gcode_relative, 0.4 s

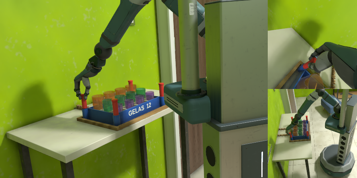R 431 478 109, -4 8 -100, 72 69 2, 10, tips 11 37 122, 20 59 124, 2 66 126. Base. Camera -847 505 411, 96 -20 -22, -22 -97 -8

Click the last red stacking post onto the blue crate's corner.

G91 G1 X0.3 Y0.1 Z-4.9 A0.0 B0.0 C0.0 S0.5
M100 (thumb) 2.7 2.1 -2.0
M100 (index) 0.0 -1.6 -1.1
M100 (middle) 0.0 -2.8 -2.0
M100 (base) -0.1 0.0 0.0
